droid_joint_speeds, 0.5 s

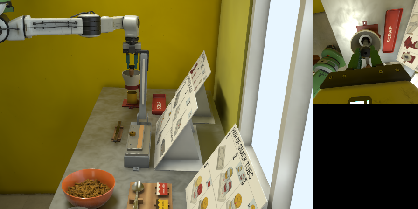R joints 24 90 -98 65 93 -83 164, 997 22 217, 0 0 -100, 84 -54 0, 29. Torso joints 467. Base. Camera -93 -1597 790, 57 73 -38, 79 -61 2

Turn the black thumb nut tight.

[0.00, -0.01, 0.01, -0.01, 0.00, -0.01, 0.10, 0.83, 0.000, 0.000, 0.000, 0.000]
